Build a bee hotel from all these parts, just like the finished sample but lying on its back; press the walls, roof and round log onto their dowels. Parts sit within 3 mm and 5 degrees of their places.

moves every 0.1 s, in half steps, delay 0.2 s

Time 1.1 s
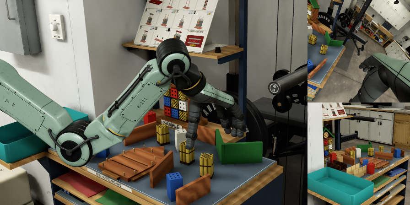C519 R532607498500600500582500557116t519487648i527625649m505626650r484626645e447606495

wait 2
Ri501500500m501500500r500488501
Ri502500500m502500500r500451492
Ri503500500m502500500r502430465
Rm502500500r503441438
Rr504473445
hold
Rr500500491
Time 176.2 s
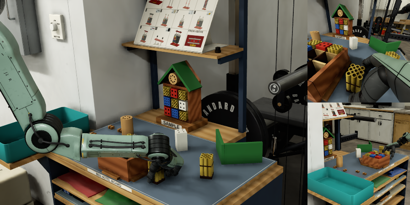C519 R495680586465587535570500572062t520515649i531596650m508596650r487549577e413614535

R500450500
R499432501497500497500
R496428504488500489500
R492438509478498480500
R489458512472498471500
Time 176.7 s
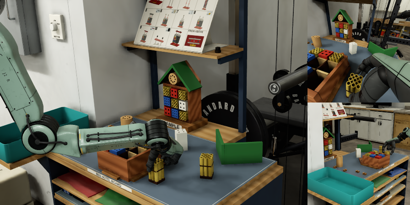C519 R495667586467589533570500571061t520516649i531596650m508596650r487548580e410614535

R489480512469498469500
R489494509470496470500
R492502509476498476500
R495504506484498482500
R496504504491498489500
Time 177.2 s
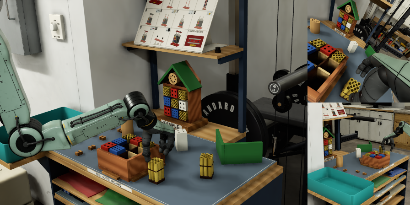C519 R493660588493600506569500573061t520516649i531596650m508596650r487548580e399617537

R499502501496500496500
R500502500499500499500
hold
hold
R499516499t500502500i500498500m500497500
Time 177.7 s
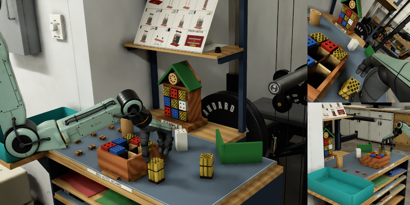C519 R493661588500600500568500573061t520516649i531596650m508596650r487548580e395617537

R499532499t500505500i500495500m500495500
R500530500m500495500
R500518500t500505500i500495500m500495500
R500508500t500504500i500495500m500495500
Rt500504500i500495500m500495500
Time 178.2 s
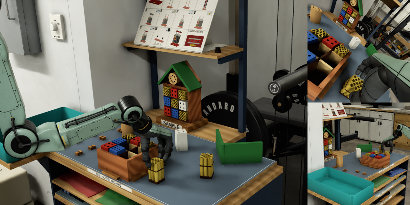C519 R493666588500600500568500573052t520520649i531591650m508591650r487548580e394618536

Rt499504500i500495500m500495500
Rt499505500i500495500m500495500
Rt500500499i500495500m500494500
Rt500505499i500499500m500498499
Rt501515497i499496499m500495498r500501497
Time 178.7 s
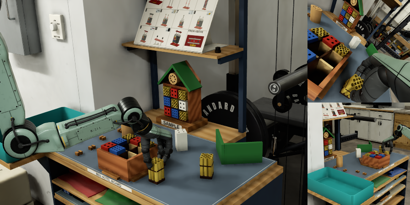C519 R493667588500600500568500573042t519524649i531585650m508585650r487548580e394618536

Rt502525495i499493498m500492497r500500496
Rt502525494i499490497m500490496
Ri499488497m500488496r500500497
R499496501r500500497
R497484503r500500497
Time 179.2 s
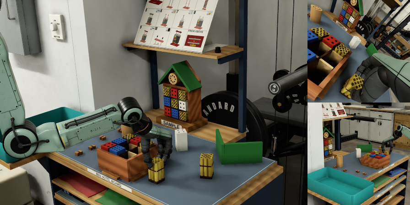C519 R493667588500600500568500573039t520527648i531584650m508584650r487548576e394618536

R493466505497502500500m499488496r500501497
R478440512496502499500r500501497
R461418521494500500500
R445412533492500500500r500501497
R431420543489500500500
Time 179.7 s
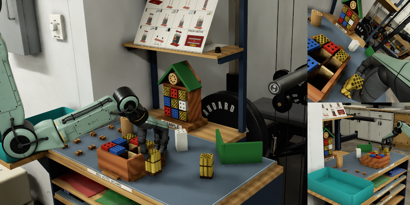C519 R489657590501600498569501572039t520527648i531584650m508584650r487549571e393618536

R423444546487500502500
R421468544487500502500r500501498
R441488535490500502500
R464500521494500503500
R483504509497500503500
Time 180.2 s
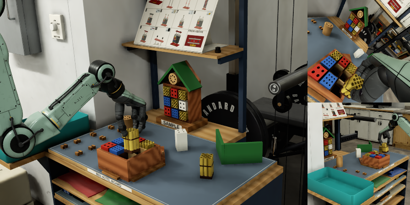C519 R470641601501599487569508572039t520527648i531584650m508584650r487551568e389618537

hold
hold
hold
R500520500
R501538499503500500500
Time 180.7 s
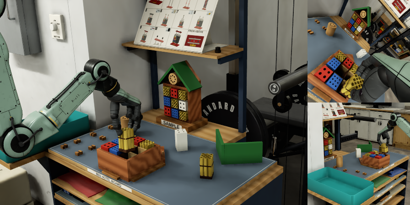C519 R467641602500599485569511571039t520527648i531584650m508584650r487551567e389618537

R500528506
R499510510
R499500510
R500502503
R500506497503498500500
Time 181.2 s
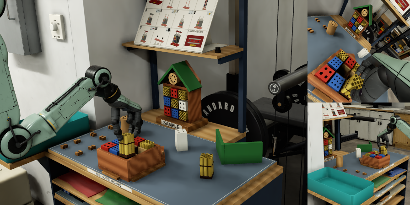C519 R467647604500599486569510571039t520527648i531584650m508584650r487551567e387618536

R500510494508500500500
R500508494
R500502497503500500500
hold
hold
